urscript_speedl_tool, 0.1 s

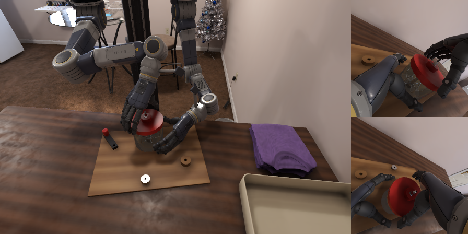R -102 429 449, 0 100 0, -48 0 -88, 96, tips 13 -27 114, 22 121 114, 4 122 116, -12 122 112, -28 116 93. L -70 488 446, -95 30 5, 5 0 100, 96, tips 15 27 114, 21 -121 114, 4 -121 116, -12 -122 112, -28 -117 93. Base. Camera 556, 0 68 73, 100 0 0

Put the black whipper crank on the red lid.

speedl(in_tool([0.000, 0.002, -0.136, 0.00, 0.00, 0.00]), a=5) # right
rq_move(0) # right
set_thumb([0.000, 0.000, 0.000]) # right
set_index([0.000, 0.000, 0.000]) # right
set_middle([0.000, 0.000, 0.000]) # right
set_ring([0.000, 0.000, 0.000]) # right
set_little([0.000, 0.000, 0.000]) # right
speedl(in_tool([-0.002, -0.005, -0.154, 0.00, 0.00, 0.00]), a=5) # left
rq_move(0) # left
set_thumb([0.000, 0.000, 0.000]) # left
set_index([0.000, 0.000, 0.000]) # left
set_middle([0.000, 0.000, 0.000]) # left
set_ring([0.000, 0.000, 0.000]) # left
set_little([0.000, 0.000, 0.000]) # left
set_base([0.000, 0.000, 0.00])
